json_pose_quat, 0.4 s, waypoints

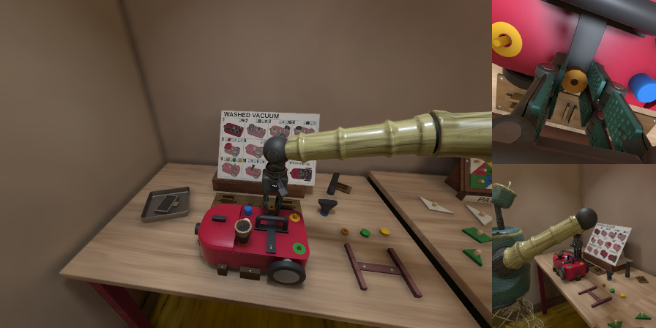R 609 93 157, 1 0 -100, -23 97 -1, 25. Base. Camera 135 29 625, 81 28 -52, 33 -94 0
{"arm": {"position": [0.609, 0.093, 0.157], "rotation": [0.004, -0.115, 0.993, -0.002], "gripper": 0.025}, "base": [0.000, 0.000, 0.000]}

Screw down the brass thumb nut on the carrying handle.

{"arm": {"position": [0.609, 0.092, 0.156], "rotation": [0.001, 0.315, 0.949, -0.002], "gripper": 0.016}}
